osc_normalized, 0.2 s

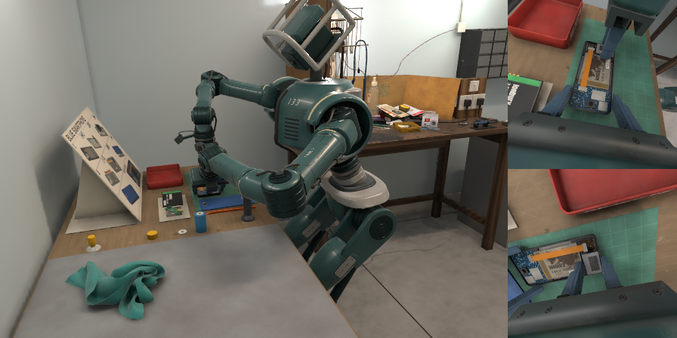R 378 -114 20, 1 0 -100, 2 -100 0, 32. L 389 5 18, 1 -71 -70, -100 -2 0, 73. Base. Camera 499 1144 480, -21 -92 -33, -97 24 -4

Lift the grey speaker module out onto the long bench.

[0.001, 0.000, -0.001, -0.001, 0.003, -0.005, 0.42, 0.000, 0.000, 0.000, 0.000, 0.000, 0.000, -0.15, 0.000, 0.000, 0.000]
